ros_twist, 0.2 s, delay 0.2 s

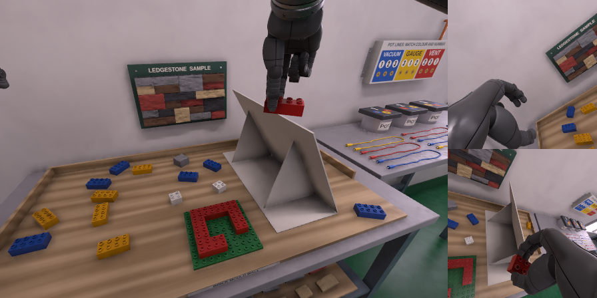R 517 -67 340, 1 0 -100, 97 -25 0, 27, tips 15 25 124, 23 66 125, 6 66 125, -10 42 56, -22 42 51. L 449 366 360, 49 18 -85, -80 -30 -53, 50, tips 15 -14 124, 23 -80 126, 6 -80 126, -10 -40 66, -22 -40 59. Base. Camera 174 6 427, 88 4 -48, 4 -100 -1

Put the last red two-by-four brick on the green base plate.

right_twist: {linear: {x: -0.044, y: 0.053, z: -0.249}, angular: {x: 0.00, y: 0.02, z: 0.61}}
right_gripper: {position: 0.012}
right_thumb: {thumb_x: 0.000, thumb_y: 0.000, thumb_z: 0.000}
right_index: {index_x: 0.000, index_y: 0.000, index_z: 0.000}
right_middle: {middle_x: 0.000, middle_y: 0.000, middle_z: 0.000}
right_ring: {ring_x: 0.000, ring_y: 0.000, ring_z: 0.000}
right_little: {little_x: 0.000, little_y: 0.000, little_z: 0.000}
left_twist: {linear: {x: 0.003, y: -0.001, z: -0.001}, angular: {x: 0.00, y: 0.00, z: 0.00}}
left_gripper: {position: 0.050}
left_thumb: {thumb_x: 0.000, thumb_y: 0.000, thumb_z: 0.000}
left_index: {index_x: 0.000, index_y: 0.000, index_z: 0.000}
left_middle: {middle_x: 0.000, middle_y: 0.000, middle_z: 0.000}
left_ring: {ring_x: 0.000, ring_y: 0.000, ring_z: 0.000}
left_little: {little_x: 0.000, little_y: 0.000, little_z: 0.000}
cmd_vel: {linear: {x: 0.000, y: 0.000}, angular: {z: 0.00}}
